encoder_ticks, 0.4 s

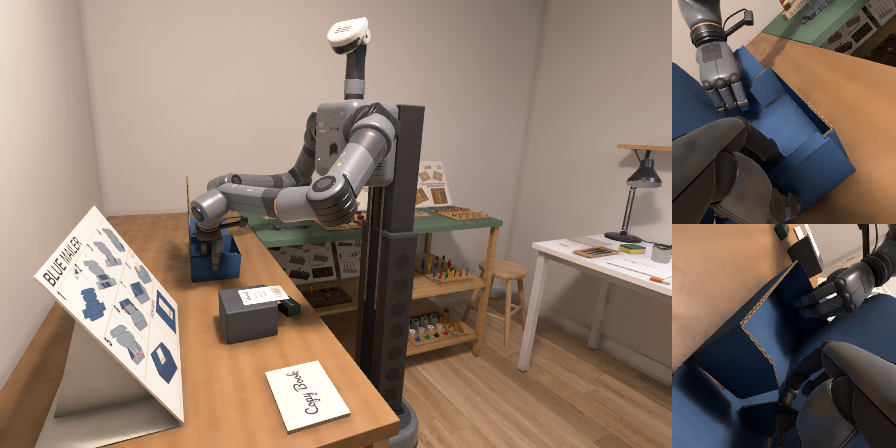R joints 0 43 -20 115 61 -55 -67, 506 -193 45, 43 -1 -90, 9 100 3, 0, tips 17 37 107, 24 50 109, 6 45 64, -14 43 56. L joints 40 45 -59 105 77 -55 -38, 479 27 47, 2 0 -100, 4 100 0, 8, tips 17 -35 123, 25 -59 123, 6 -59 122, -14 -43 55. Torso joints 748. Base. Camera 552 1111 452, -37 -89 -25, -93 38 4
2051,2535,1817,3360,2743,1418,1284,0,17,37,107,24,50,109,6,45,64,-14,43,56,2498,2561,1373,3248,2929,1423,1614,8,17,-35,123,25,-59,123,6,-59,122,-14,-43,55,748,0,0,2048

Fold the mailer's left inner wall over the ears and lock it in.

2058,2533,1813,3352,2745,1415,1283,0,21,54,96,23,36,98,6,45,64,-13,43,57,2497,2540,1364,3204,2945,1425,1591,0,19,-52,118,25,-55,122,6,-57,121,-14,-43,56,747,0,0,2048
